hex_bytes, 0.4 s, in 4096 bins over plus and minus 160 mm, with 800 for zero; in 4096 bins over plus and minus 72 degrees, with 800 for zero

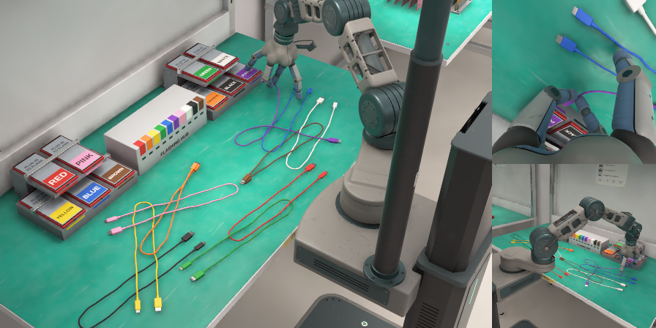R 82 1153 1774, -15 98 11, -57 0 -82, 0, tips 0 -4 156, 96 0 156, 0 16 157, -96 0 156. Base. Camera 1201, 0 64 77, 100 0 0

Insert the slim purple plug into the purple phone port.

6F17DA82E7F28087F4FFF800800800800800800800800800800800800800800800
